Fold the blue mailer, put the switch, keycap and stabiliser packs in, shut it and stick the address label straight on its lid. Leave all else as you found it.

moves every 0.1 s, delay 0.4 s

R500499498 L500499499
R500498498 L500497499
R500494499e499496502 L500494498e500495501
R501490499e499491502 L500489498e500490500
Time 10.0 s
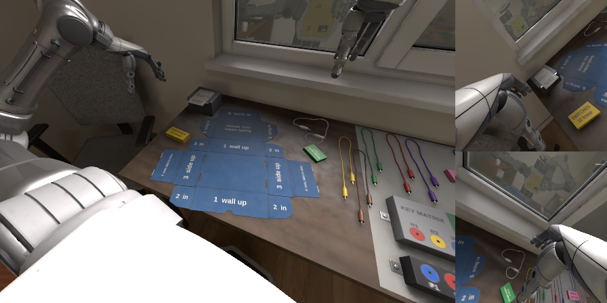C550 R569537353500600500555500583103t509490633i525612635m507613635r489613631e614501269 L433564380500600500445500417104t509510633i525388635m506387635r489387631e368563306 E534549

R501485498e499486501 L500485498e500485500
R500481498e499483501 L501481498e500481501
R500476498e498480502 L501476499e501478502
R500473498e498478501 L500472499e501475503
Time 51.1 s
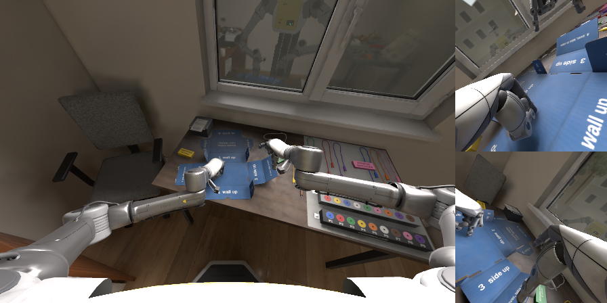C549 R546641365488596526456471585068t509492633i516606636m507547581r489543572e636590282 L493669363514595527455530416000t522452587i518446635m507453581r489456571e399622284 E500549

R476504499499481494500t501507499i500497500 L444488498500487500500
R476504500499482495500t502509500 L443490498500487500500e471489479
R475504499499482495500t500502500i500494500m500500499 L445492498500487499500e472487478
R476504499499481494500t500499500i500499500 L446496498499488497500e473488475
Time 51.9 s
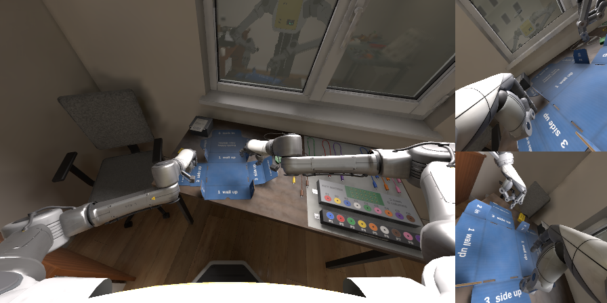C549 R527645365492598520417483553043t512509634i516589635m507547580r489543572e627575303 L461653363508595529479530407000t523452587i519449634m507453581r489456571e378611275 E500549

R479508499499483495500t500509499i501488499m500500498r500500497 L467523499500498486500
R483514499499486496500t500499500i500501500m500501500r500501500 L479525498500499491500
R489524499499491497500t500501500i499504500m500500501r500500501 L490527498500499495500
R495533499499495498500t499497500i499507500 L498527499
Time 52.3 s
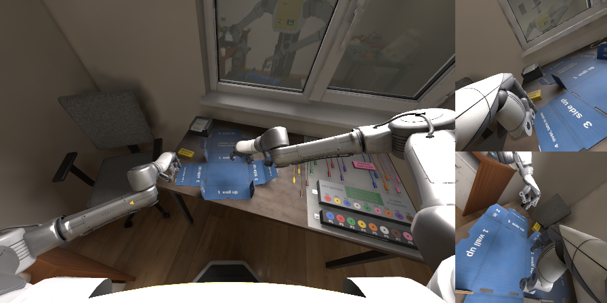C549 R516648365497599517403493524041t512511634i516589635m507547580r489543572e615562317 L439658363522593528496530405000t523452587i519449634m507453581r489456571e369608261 E500549

R498538498 L502519499
R500538498 L502508499
R500533498
R501526498
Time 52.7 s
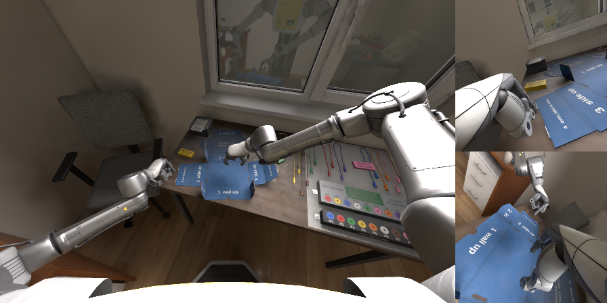C549 R510656365499599515400498507038t512513634i516588635m507547580r489543571e600553327 L431669362533590528501529404000t523452587i519449634m507453581r489456571e370612251 E500549

R501516499
R502510499
hold
Rt500502501
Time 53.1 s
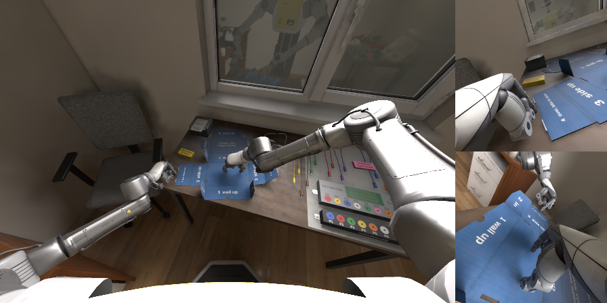C549 R509670364499599514400499505039t512512634i516589635m506547580r489543572e595564327 L431673362533590528501529404000t523452587i519449634m507453581r489456571e372615250 E500549

Ri501502501
Rt500503501
hold
Rt500501500i501500500 L501499501
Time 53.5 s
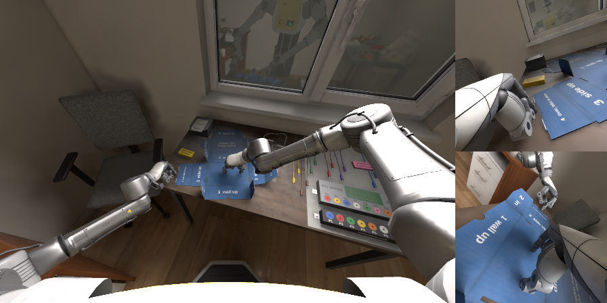C549 R508672366500599515400499505041t512510633i516588635m506547580r489543572e594567328 L432673363533590528502530405000t523452587i519449634m507453581r489456571e373616251 E500549

Rt500505500i501495500m500500498r500500498
Rt500508500i501491500m500500496r500500497
Rt500508500i501492500r500500497
Rt500507500i501493500m500500497r500500497
Rt500506500i501495500m500500497r500500497
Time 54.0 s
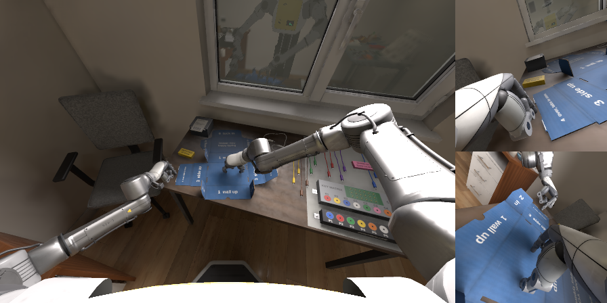C549 R508672366500599515400499506041t512510634i516589635m506547580r489543572e594567328 L432673363533590528502530404000t523452587i519449634m507453581r489456571e373616251 E500549

Rt500506500m500500497r500500497 L504500500
Rt500505500i501496500m500500497r500500497 L507500500
Rt500505500m500500497r500501498 L509499499e502502503
Rt500505500 L508499499e501501503
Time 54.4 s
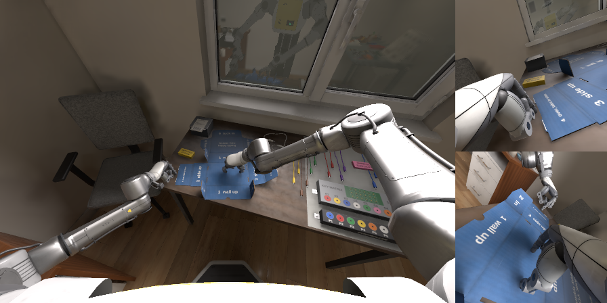C549 R508672366500599515400499506041t512510634i516588635m506547576r489543568e594567328 L432673363533590528502530404000t523452587i519449634m507453581r489456571e373616251 E500549

Rt500505500i501497500r500501499 L507497500500501497500e500500501
R504510499t500505500m500500501r500501500 L506494500500502494500e498498500
Ri500499501r500500501 L505492500501503493500e497497500
Rt500505501i500500501m500500502 L506491500501502494500i500499500
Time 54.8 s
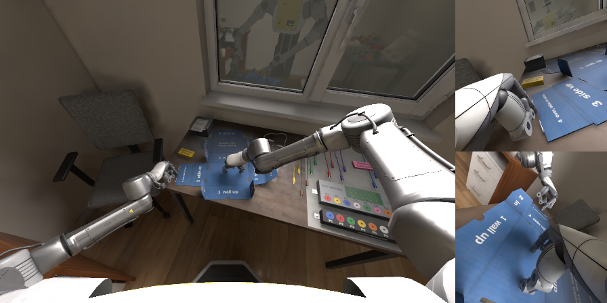C549 R508672366500599515400499506042t512509634i516587635m506547572r489544564e595567328 L433673363532590529502529404000t523452587i519449634m507453581r489456571e373616252 E500549

Rr500500502 L507489500500502495500
Rt500504500m500500502 L510485499
Rt500504500 L514481499500501498500i500497501
Rt500505500i500499500 L518480500
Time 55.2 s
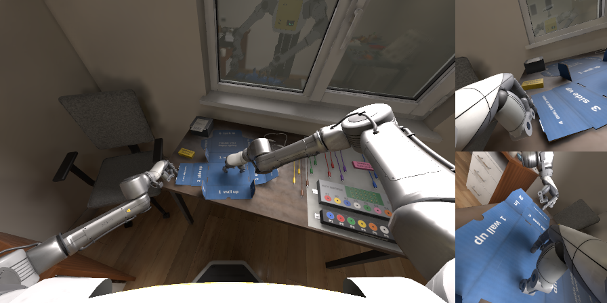C549 R509672366499599515400498506042t512509633i516586635m506547572r489545565e595567328 L434670363539588528502530405000t523452587i519449634m507453581r489456571e372615251 E500549

Rt500505500 L523481500
Rt500504500i501500500 L526484500
Rt500503500 L529488500499501501500
Ri501500500m500500501r500499501 L526491500499500502500i499497501
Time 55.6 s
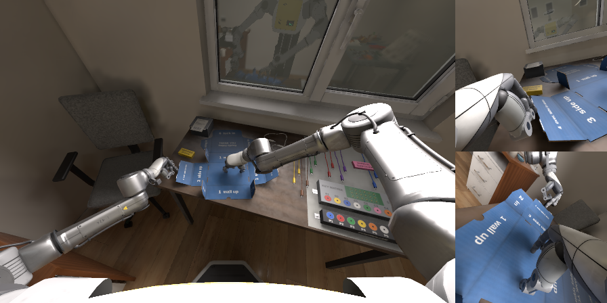C549 R509671366499599515400498505041t512509634i516586635m506547574r489545566e595567328 L436665363542586528502530405000t522452587i519449634m507453581r489456571e370612252 E500549

Ri501501500 L514493500
Rt500501501m500500502r500499502 L498495500500500501500
L482500500i500501500e490488497
Rt500501501i500500501 L473508499500500501500e489489492
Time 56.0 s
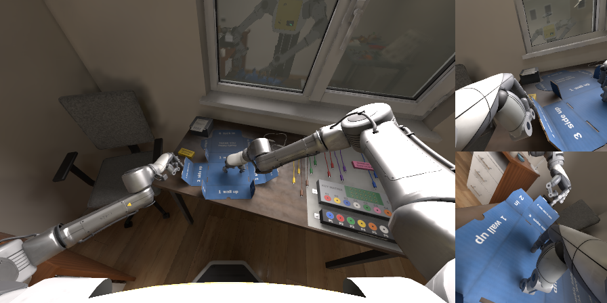C549 R509672366499599515400499505041t512510634i516587635m506547575r489545566e594566328 L444657364542586528502530405000t522452587i519448634m507453581r489456571e370611256 E500549

Rt500503500i500499501 L472517499
Rt500506500i500496501m500500499r500501499 L476523499i500501500
Rm500500497r500501497 L485522500
Rt500506500i501497500 L493517500
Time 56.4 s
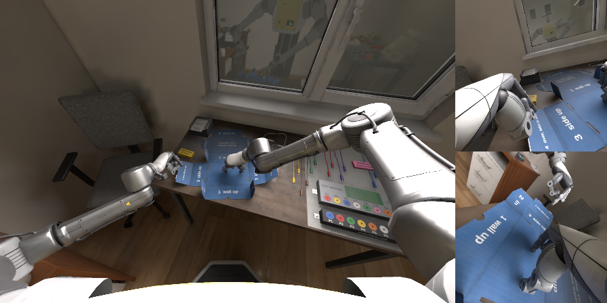C549 R508672366500599515400499506041t512510634i516588635m506547577r489543568e594567328 L442656363540587528502530405000t523452587i518447635m507453581r489456571e369610257 E500549

Rt500506500m500500497r500501497 L498509500
Rt500505500i501498500
Rt500504500i500499500
Rm500500501r500499501
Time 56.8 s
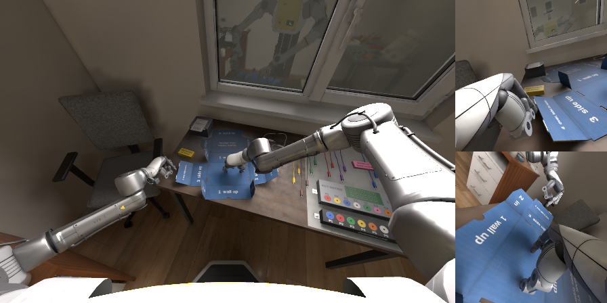C549 R508671366499599515400498505041t512510634i516587635m506547575r489544566e594567328 L433664363540587528502530405000t523452587i519449634m507453581r489456571e368610252 E500549

Rt500503500i501500500m500500502r500499502 L502502500
Rr500499503 L504508500
Rt500502500i500501500m500500502 L507511500
Ri500501501m500500502r500500502 L512507500
Rm500500503 L515500500
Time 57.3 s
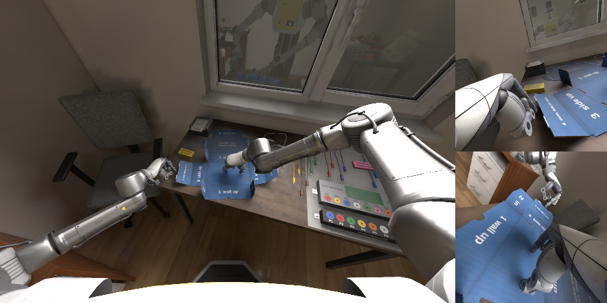C549 R508671366500599515400499505041t512509634i516587635m506547573r489545564e594567328 L433666363540587528502530405000t523452587i519449634m507453581r489456571e369611251 E500549

Rt500501501i500502501r500500502 L515492501
L514487501500501500500
Rm500500501 L513486501500504500500
Rt500503500i501500500 L511487501500508500500i500498501
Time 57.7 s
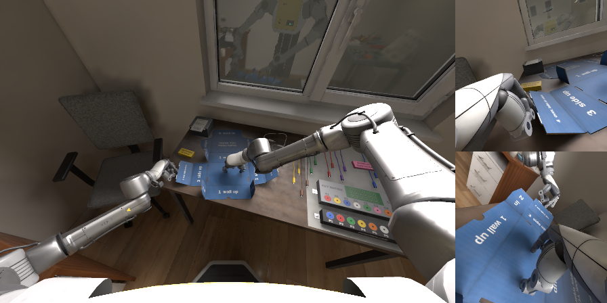C549 R508672366500599515400499505041t512509633i516587635m506547575r489544567e594567328 L435669363540587528502530405000t523452587i519449634m507453581r489456571e372615251 E500549

Rt500505500i501498500m500500499r500500499 L512488501500511500500
Rt500506500m500500497r500500497 L513490502500511500500
Rt500505500 L513492502500510501500
Ri500499500m500500497r500500497 L514492501500509503500
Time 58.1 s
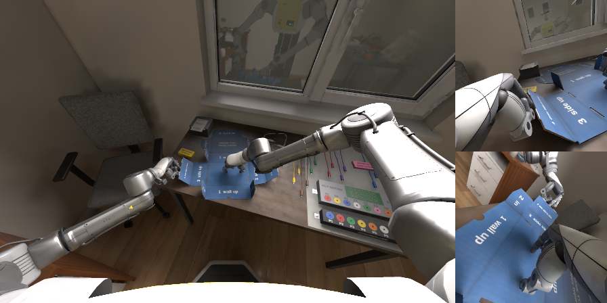C549 R508671366500599515400499505041t512509634i516587635m506547578r489544569e594566328 L442664363541587527498530405000t523452587i519449634m507453581r489456571e372614254 E500549

Rt500504500r500500499 L516488501501509507500
Ri500500501 L518484500502509509500
Rt500503501m500500501r500500501 L521482500503509511500i499500500e497475530
Ri500501501m500500502r500500502 L524483500503507512500
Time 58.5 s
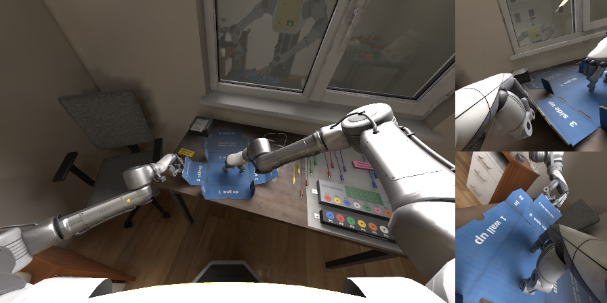C549 R508671366500599515400499506041t512509634i516587635m506547575r489544566e594567328 L447661364544588521484530406000t523452587i519448635m507453581r489456571e368606262 E500549

L525484500504503513500
Rt500503500i501500500 L526487499505498513500
Rt500505500i501498500 L526489499505496514500
Rt500506500m500500499r500500498 L521490499504496512500
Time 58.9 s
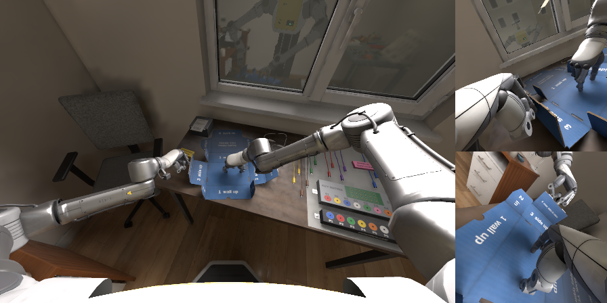C549 R509671366499599515400498505041t512509634i516586635m506547574r489544566e595566328 L454654364534592519468530410000t523452587i518448635m507453581r489456571e366598271 E500549

Rt500506500m500500498 L505488499503498507500
Rt500505500 L489485499
Rt500504500i500498500 L479480500
Ri500499500 L480480500e484475497
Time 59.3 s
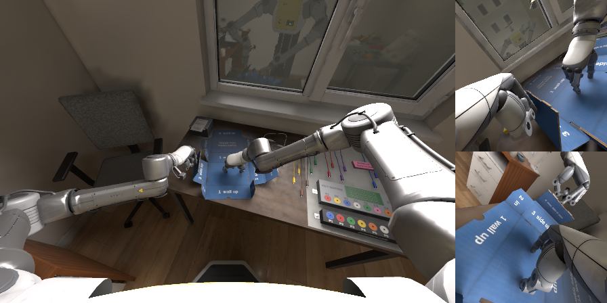C549 R509671366500599515400499505041t512509634i516587635m506547576r489544568e594566328 L462649364517595525465530411000t523452587i518448635m507453581r489456571e371597281 E500549

Rt500503500 L489487500e491483500
Rm500500501r500500501 Le498494501
hold
Ri501500500m500500502
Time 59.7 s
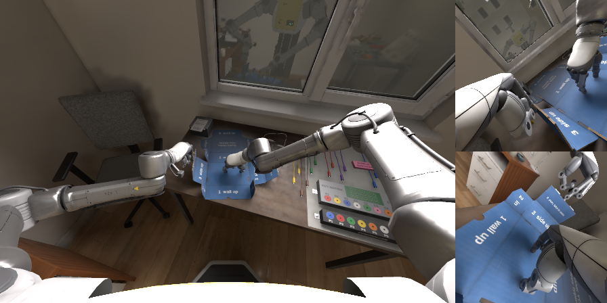C549 R508671366499599515400499506041t512510634i516587635m506547574r489544566e594567328 L459643363511595528464530412000t523452587i518448635m507453581r489456571e369593282 E500549

Rt500502500i500501500r500500501 L500500500i500501500
Rm500500502r500500502
Lt499500504i499495501
Lt498503522i498477505
Rm500500501 Lt492522542i497457504
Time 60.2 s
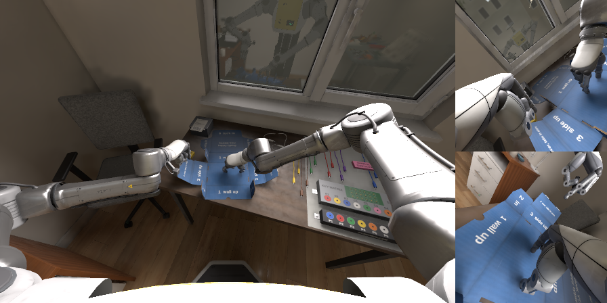C549 R508672365500599515400499505041t512509634i516587635m506547575r489544566e594566328 L456640363511595528464530412000t523452587i518448635m507453581r489456571e366589281 E500549

Lt489547541i499450499
Lt490550523i500468497
L501500500t494535505i501480496
Lt497516498i500492498
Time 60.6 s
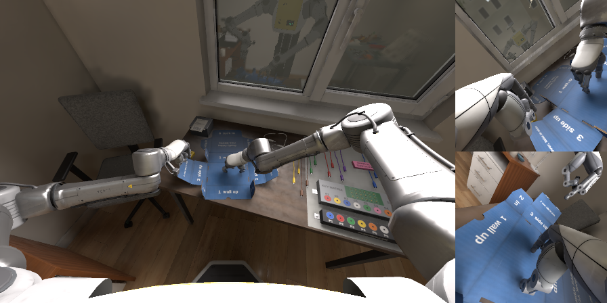C549 R508672365500599515400499505041t512509633i516587635m506547577r489544568e594566328 L456640363511595528464530412000t522452590i518446635m507453581r489456571e366589281 E500549

hold
Lt500501500i500501500
Rt500501501r500500501 L504501495502503504500t501496500i500505501
Ri501501501 L507503488505507509500t501492501i500508501
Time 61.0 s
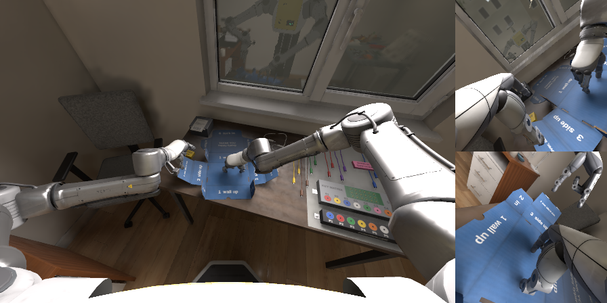C549 R508672365500599515400499505041t512509633i516587635m506547578r489544568e594566328 L456640363511595528464530412065t510504635i516393636m507453581r489456571e366589281 E500549

Rm500500501 L510504483507510512500t502490500i500509500
Rt500503501i500500501 L511504482508511512500i500510500
Rt500505500i500498500m500500499r500500499 L510504482507512512500i500510500
Rt500506500i500497500m500500497r500500497 L510504482507512513500t501498499i500510500
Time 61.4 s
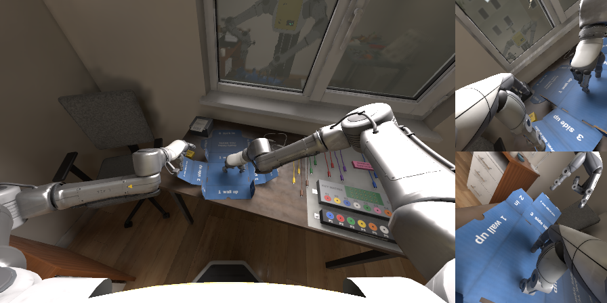C549 R508672365500599515400499505041t512509633i516587635m506547578r489544568e594566328 L456640363511595528464530412071t509509633i516390635m507453581r489456571e366589281 E500549

Rt500506500i501496500 L510505482508511513500t501494500i500511500
Rt500506500i501497500m501500497r500500497 L510505482508511512500t502491500i500511500
Rt500505500i501498500m501500497r500501498 L510505482507512512500t502490500i500511500
Rt500505500 L510505482507511512500t502489500i500511500
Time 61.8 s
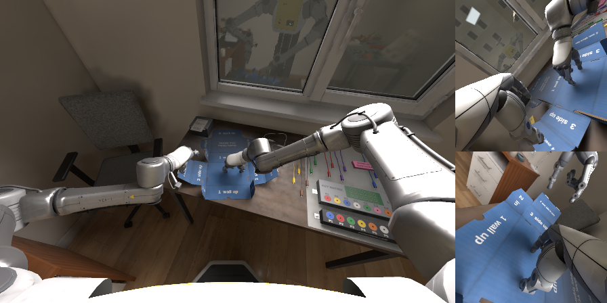C549 R508671366500599515400499505041t512510634i516587635m506547578r489544569e594567328 L460642356499592538444531423053t511498634i517404636m507453581r489456571e367590281 E500549

Rt500504500i500499500 L510505482507511512500t502490500i500505500e504501505
Rt500503500m500500501r500500501 L509505482507511513500t502491500i500505500e504500506
Ri500500501 L509504482507511513500t501492500e504501506
Rm499500502r500499502 L509505482507511512500t501496501i500501500
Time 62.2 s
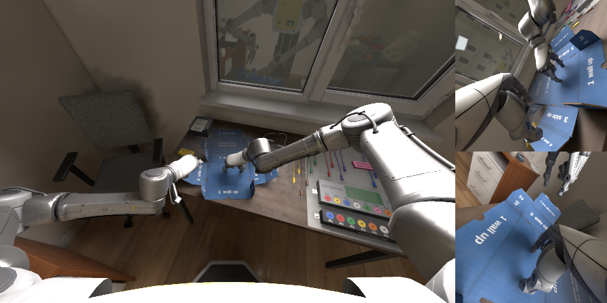C549 R508672366500599515400499505041t512510634i516587635m507547575r489544566e594566328 L463643350490587549429528435040t512491634i516416636m507453581r489456571e368592281 E500549

Rt500502501i501501501m499500502r500499502 L509505482507512512500t500494499i501510498m500500498r500500499
Rm500500502r500499502 L509505482508512513500t500501500i499501500m500499500r500501500
Rm500500502 L509505482508511513500t500498500r500500501
Rt500503500i500499500r500500501 L509505483507511512500t500495499i500502499m500500501r499500500
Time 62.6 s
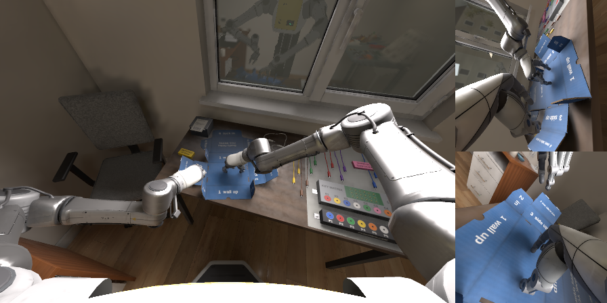C549 R508672366500599515400499505041t512509633i516587635m507547574r489545566e594567328 L467645341483577561414518453022t514478634i517425636m507453581r489456571e369593283 E500549

Rt500506500i500497500m500500499r500500499 L509506484507511512500t500500501i500499500r500499500
Rt500506500m500500497r500501498 L508507485507510511500t500499500
Rt500506500i501497500r500500497 L506510491505508509500e506502507
Rt500505500i501498500m500500498r500501498 L504513499503506507500
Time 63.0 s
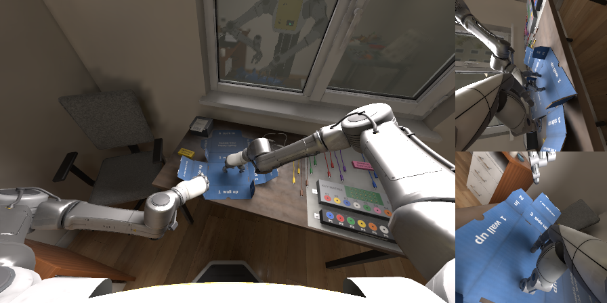C549 R508671366500599515400499506041t512510634i516587635m507547576r489544568e594567328 L470647334481566573405506469019t514475634i516428635m507453580r489457571e371595284 E500549

Rt500504500i501499500 L503516507
L501519513500501501500
Rt500503500m500500501r500500501 L500521516
Ri500500501m500500502r500499502 L500521516
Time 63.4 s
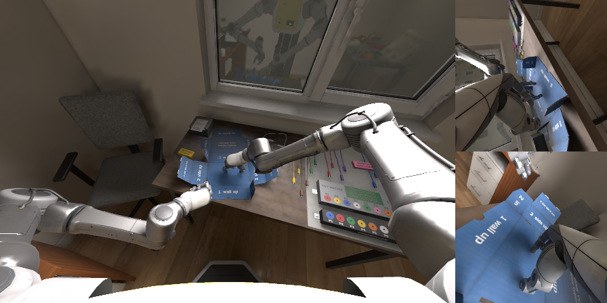C549 R508672366500599515400499505041t512510634i516587635m507547574r489544566e594566328 L473650329482555581402493483016t515473634i517427635m507453580r489456571e374598286 E500549

Rt500502500 L500515511
Rm500500502r500499502 L500506505
Ri500501500
Rt500501501m500500502
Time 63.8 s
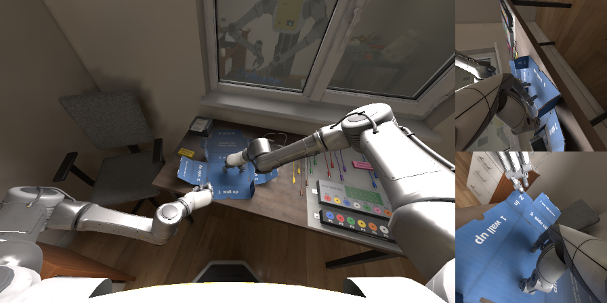C549 R508672366500599515400499506041t512510634i516587635m507547573r489545565e594567328 L474657334483554583401490486016t515472634i517427635m507453580r489456571e376599287 E500549

Ri500502500r500500501 Li500501500
Rm500500502r500500502 Lt501497500i500504500
Rt500502500i501501500 Lt501496500i500505500
Rt500504500i501498500m500500499r500500499 Li500505500
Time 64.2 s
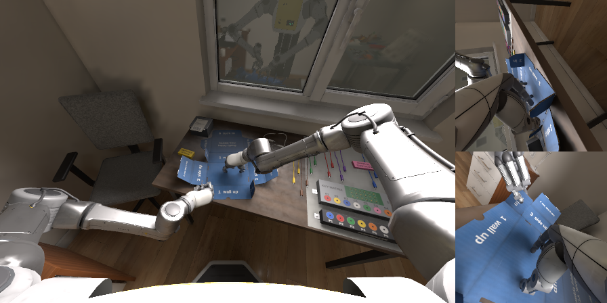C549 R508672366499599515400498505041t512510633i516587635m507547576r489544567e594567328 L473661336483554583401490486016t515472634i517427635m507453580r489456571e377600287 E500549

Rt500506500i501497500m500500497r500501497 Lt500497500i500505500
Rt500505500r500500497 Lt500497500i500505500
Rt500504500i500498500m500500497r500501498 Lt500497500i500505500
Rt500504500i500499500 Lt501497500i501505500
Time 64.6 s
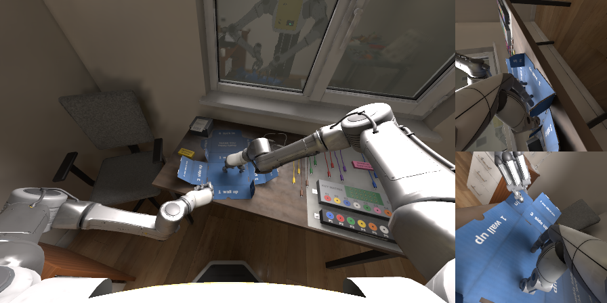C549 R508672366500599515400499505041t512510634i516587635m507547578r489544569e594566328 L473661336483554582401490486013t515471634i517429636m507453580r489456571e377600287 E500549

Lt501497500i501505500
Rt500503501i500500501m500500501r500500501 Lt501497500i501506500
Rt500502501m500500502r500499501 Lt500497501i500505500
Rr500499502 Lt500497501i500504500
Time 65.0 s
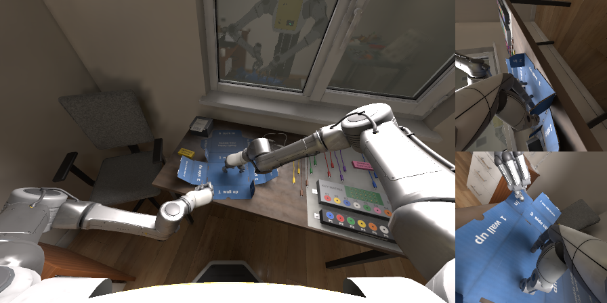C549 R508672366500599515400499506041t512510634i516587635m507547575r489544566e594567328 L473661336483554582401490486005t516466634i517436636m507453580r489456571e377600287 E500549

Rt500504500i501499500 Lt500496500
Rt500506500i501497500r500500499 Lt501495500
Rt500507500i501496500m500500498r500501498 Lt501490497i502510497m500500499r500500499
Rt500506500i501497500m500500497r500501497 Lt502480492i504521491m500500497r500500497
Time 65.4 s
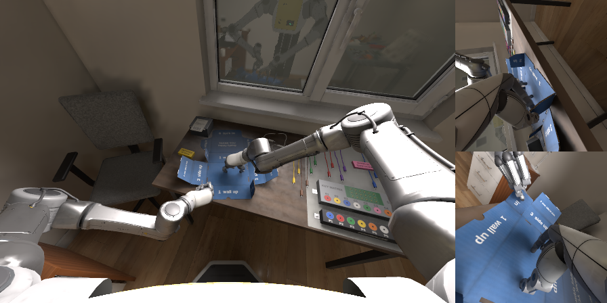C549 R508672366500599515400499505041t512510634i516587635m507547575r489544567e594566328 L473661336483554583401490486000t516463634i518442636m507453580r489456571e377600287 E500549

Rt500505500 Lt503471486i506531484m500500496
Rt500505500i500498500 Lt503472487r500500497
Rt500504500 Lt503471487m500500497r500500497
Ri500499500m500500501r500500501 Lt503471487m500500497r500500497
